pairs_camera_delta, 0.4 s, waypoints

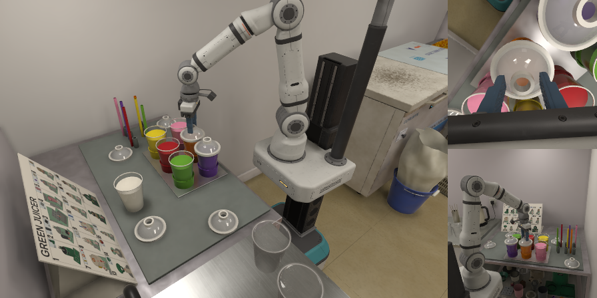R -127 -89 1096, -1 80 59, -17 58 -79, 46. Base. Camera 757, 1 -80 -59

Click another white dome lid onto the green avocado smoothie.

position x=+0 y=-12 z=-16 rotation rx=+0.0 ry=-0.2 rz=+0.1 | base forward=-1 left=+0 turn_left=+0.0
